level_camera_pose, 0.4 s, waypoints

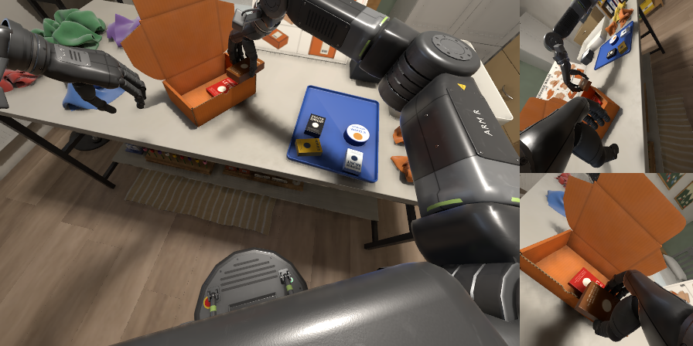R -35 350 547, 1 100 0, -72 1 69, 50, tips 15 14 124, 21 79 125, 4 79 125, -12 80 121, -28 75 109. L -293 312 335, -9 97 22, -92 0 -40, 42, tips 15 -18 124, 21 -75 125, 4 -75 125, -12 -75 121, -28 -77 109. Base. Camera 1245, 3 88 47, 100 -4 0
R491587387501600500428501569050t500500500i500500500m500500500r500500500l500500500 L427578334491597522408500460042t500500500i500500500m500500500r500500500l500500500 B500500500

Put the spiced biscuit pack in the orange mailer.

R472594391500600500433500574036t499518497i500491499m500494499r500497500 Lm500501500
